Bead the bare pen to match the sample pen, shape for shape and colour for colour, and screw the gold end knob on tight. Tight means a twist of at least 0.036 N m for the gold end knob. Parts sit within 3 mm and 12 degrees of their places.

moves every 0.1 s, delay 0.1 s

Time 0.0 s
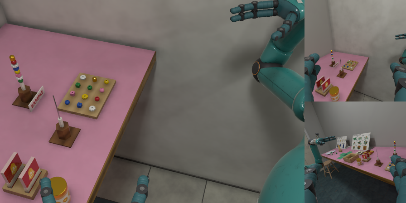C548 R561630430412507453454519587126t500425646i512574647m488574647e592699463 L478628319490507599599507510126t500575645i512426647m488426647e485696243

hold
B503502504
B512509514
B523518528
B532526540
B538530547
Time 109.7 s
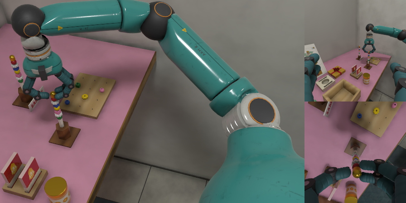C548 R434675414500600500595500533013t500484629i512515631m488514631e503632435 L448628283466507594594507534126t500575645i512426647m488426647e473696211

R501500499499444500500
R501499500499444501500
R501500500499444501500
R501500500500444500500
R501500500500443500500
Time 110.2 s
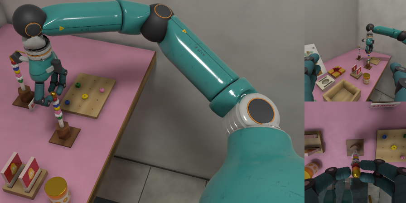C548 R434675414500600500519500598013t500484629i512515631m488514631e503634435 L448628283466507594594507534126t500575645i512426647m488426647e473696211

R501500500499443500500e499503501
R501500501499444500500
R501500500499444500500
R500501500500444500500
R500500501500443500500e501502501
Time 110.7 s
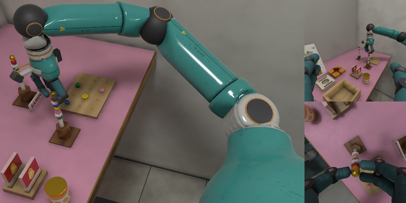C548 R435675414500600500424500565013t500484629i512515631m488514631e502636436 L448628283466507594594507534126t500575645i512426647m488426647e473696211

R500500501499444500500
R500500501499448500500
R500500501500467500500
R500500500500488500500
hold
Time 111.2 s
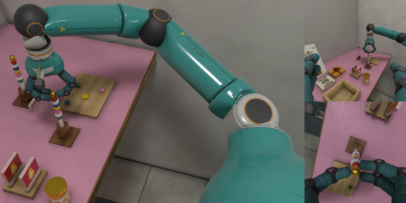C548 R434675414500600500400500491013t500484629i512515631m488514631e502638437 L448628283466507594594507534126t500575645i512426647m488426647e473696211

Rt500504500i500496500m500496500
Rt500505500i500495500m500495500
Rt500505500i500495500m500495500
Rt500499500i500499500m500495500
R500500500500504500500i500501500m500495500
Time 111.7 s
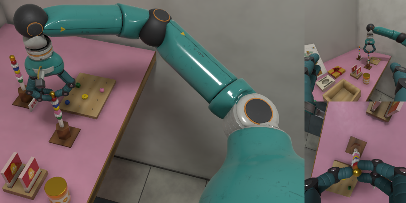C548 R434675414500600500401500489006t500488630i512512631m488510631e502638437 L448628283466507594594507534126t500575645i512426647m488426647e473696211

R500500500500523500500t500502499i500498499m500499499
R500500500500544500500t500506497i500496498m500499498
R500500499501554500500t500507496i500494497m500497497e502494499
R500500499501556500500i500494497m500496497
R499499499501556500500t500506497i500494497m500496498
